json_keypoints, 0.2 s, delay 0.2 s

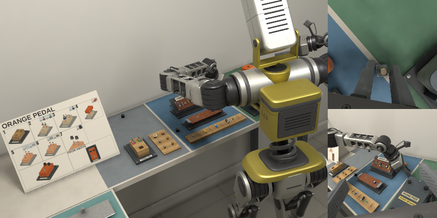R 339 -171 306, 49 84 -23, 86 -50 -3, 110. L 570 47 37, 35 -27 -90, -61 -79 1, 24. Base. Camera -991 537 982, 84 -11 -53, -21 -97 -14
{"right": {"points": [280.8, -272.0, 333.8, 283.0, -138.0, 308.1, 395.2, -203.5, 304.6]}, "left": {"points": [528.5, 79.7, 144.9, 556.5, 29.5, 37.3, 583.3, 64.0, 37.0]}, "base": [0.0, 0.0, 0.000]}

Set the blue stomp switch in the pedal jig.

{"left": {"points": [528.4, 79.8, 144.9, 562.4, 37.3, 37.2, 577.3, 56.5, 37.1]}, "base": [-0.2, 0.0, 0.000]}
